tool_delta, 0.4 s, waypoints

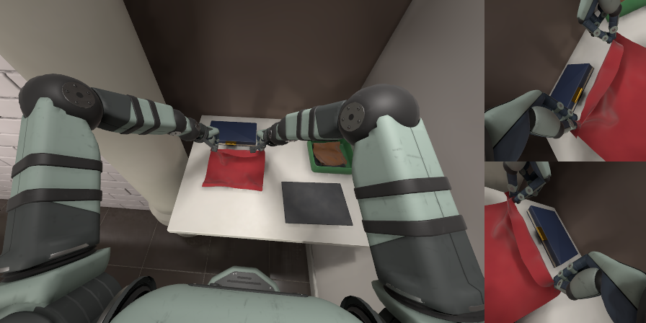R 77 574 474, 0 100 0, -25 0 97, 0, tips 14 35 104, 20 40 105, 5 37 104, -8 36 47. L -112 573 485, 0 100 0, -40 0 -92, 0, tips 12 -33 105, 21 -40 105, 5 -38 104, -8 -36 47. Base. Head 5 54. Camera 670, 0 82 58, 100 0 0

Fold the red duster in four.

R502497491500500500500t503529483i495485492m497487491r500499501 L501503492499500501501t504467482i493516492m499512492r500500500 B500500500 E498500
